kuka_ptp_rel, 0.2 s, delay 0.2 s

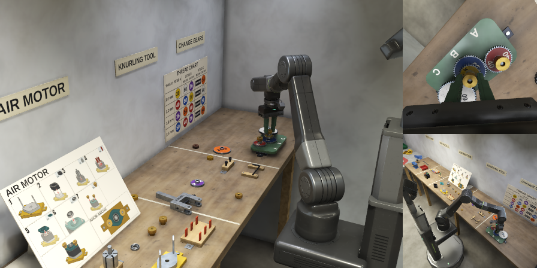R joints 49 46 60 0 74 168, 409 -502 85, 0 0 -100, 60 80 0, 27. Torso joints 392. Base. Camera -173 1366 836, 42 -83 -37, -89 -45 1

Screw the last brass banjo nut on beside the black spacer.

GRIP(41.8)
